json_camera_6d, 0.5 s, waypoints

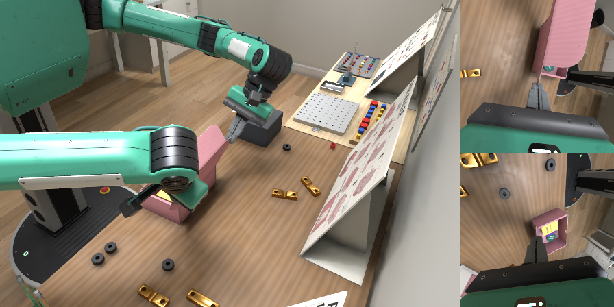R -109 89 670, -12 41 90, -80 -58 15, 1. L 3 -41 832, -44 78 43, -84 -53 10, 1. Base. Camera 632, 2 -78 -63
{"right": {"position": [-0.109, 0.089, 0.670], "rotation": [-0.590, 0.702, -0.400, -0.798, -0.583, 0.154], "gripper": 0.001}, "left": {"position": [0.003, -0.041, 0.832], "rotation": [-0.311, 0.320, -0.895, -0.841, -0.531, 0.102], "gripper": 0.001}, "base": [0.000, 0.000, 0.000]}

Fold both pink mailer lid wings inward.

{"right": {"position": [-0.121, 0.072, 0.679], "rotation": [-0.918, 0.337, -0.211, -0.397, -0.771, 0.498], "gripper": 0.000}, "left": {"position": [-0.019, -0.047, 0.828], "rotation": [0.175, 0.501, -0.848, -0.949, -0.143, -0.280], "gripper": 0.000}, "base": [0.000, 0.000, 0.000]}
